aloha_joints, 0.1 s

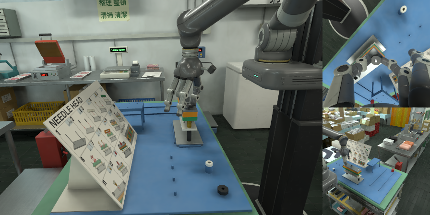R joints -85 53 -79 129 -96 -71 122, 439 147 191, 0 0 -100, 71 71 0, 25, tips 0 -26 176, 30 96 176, 0 22 178, -30 95 177. Torso joints 884. Base. Camera 541 902 458, 1 -94 -35, -100 0 -3
[-1.483, 0.921, -1.379, 2.243, -1.684, -1.239, 2.128, 0.16, 0.000, -0.026, 0.176, 0.030, 0.096, 0.176, 0.000, 0.022, 0.178, -0.030, 0.095, 0.177, 0.884, 0.000, 0.000, 0.000]

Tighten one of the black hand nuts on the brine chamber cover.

[-1.480, 0.932, -1.385, 2.244, -1.668, -1.252, 2.548, 0.06, 0.000, -0.017, 0.173, 0.030, 0.095, 0.177, 0.000, 0.009, 0.173, -0.030, 0.094, 0.177, 0.885, 0.000, 0.000, 0.000]
